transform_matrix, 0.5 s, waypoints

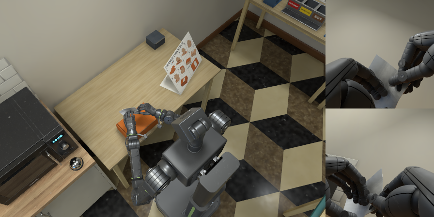R 514 -11 1011, 67 64 -39, 50 0 87, 0, tips 27 47 100, 16 37 103, 3 39 104, -11 42 102, -24 44 92. L 524 21 1006, 67 -61 -43, -46 11 -88, 17, tips 12 -23 104, 18 -50 103, 4 -54 105, -10 -56 102, -23 -58 92. Base. Camera -176 379 2437, 37 -32 -87, -68 -73 -2
right matrix: -0.552 0.500 0.668 0.514 0.772 0.002 0.636 -0.011 0.317 0.866 -0.387 1.011; gripper: 0.000; thumb: 0.027 0.047 0.100; index: 0.016 0.037 0.103; middle: 0.003 0.039 0.104; ring: -0.011 0.042 0.102; little: -0.024 0.044 0.092
left matrix: -0.580 -0.462 0.671 0.524 -0.788 0.106 -0.607 0.021 0.209 -0.881 -0.425 1.006; gripper: 0.017; thumb: 0.012 -0.023 0.104; index: 0.018 -0.050 0.103; middle: 0.004 -0.054 0.105; ring: -0.010 -0.056 0.102; little: -0.023 -0.058 0.092
base: 0.000 0.000 0.000

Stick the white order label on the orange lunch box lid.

right matrix: -0.561 0.497 0.662 0.510 0.763 0.000 0.646 -0.007 0.321 0.868 -0.379 1.014; thumb: 0.015 0.053 0.098; index: 0.017 0.036 0.102; middle: 0.003 0.037 0.103
left matrix: -0.839 -0.503 0.208 0.558 -0.544 0.791 -0.281 0.010 -0.023 -0.349 -0.937 0.917; gripper: 0.022; thumb: 0.012 -0.023 0.105; index: 0.018 -0.059 0.106; middle: 0.003 -0.056 0.105; ring: -0.010 -0.055 0.102
